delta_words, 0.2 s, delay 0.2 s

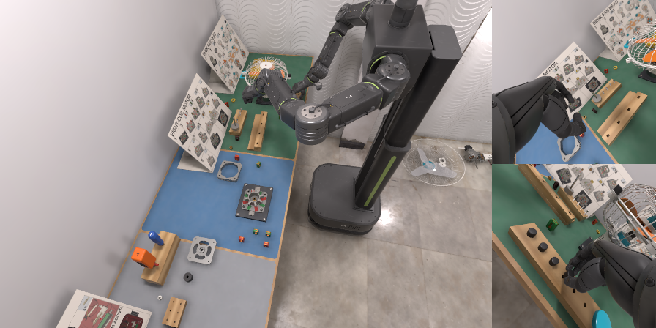R 188 1081 1173, -4 100 2, -100 -4 -2, 8, tips 12 27 104, 20 48 105, 5 48 105, -8 35 48, -18 34 44. L -43 816 890, 6 99 13, 89 0 -46, 12, tips 14 -22 90, 15 -56 92, 5 -37 62, -8 -34 55, -18 -34 49. Base. Camera 1127, -8 82 57, 100 9 0

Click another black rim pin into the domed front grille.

R right 13 up 67 away 22 cw 5 close 7t501515495i499493497m500493497r500500500l500500500 L right 0 close 1t500500500i500500500m500500500r500500500l500500500 B500500500
